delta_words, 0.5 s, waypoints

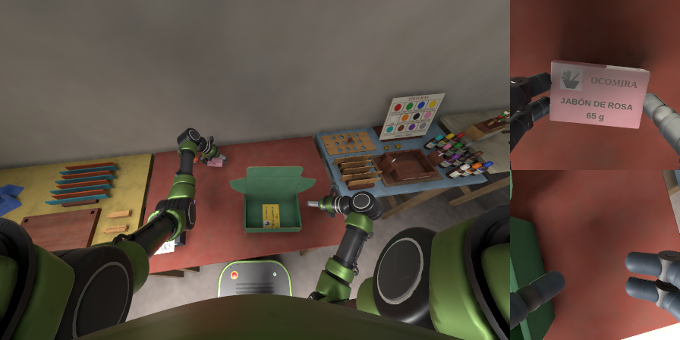R 290 767 291, 4 94 34, 100 -1 -10, 47, tips 0 -32 129, 12 31 130, -12 31 130. L -216 823 559, -3 98 18, 100 4 -6, 75, tips 0 49 145, 12 -44 146, -12 -44 145. Base. Camera 881, 0 85 52, 100 0 0

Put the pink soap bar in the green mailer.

R right 0 tipaway 0 close 1t500500500i500500500m500500500 L right 7 up 34 near 136 tipaway 0 close 15t500489500i500508499m500507500 B500500500
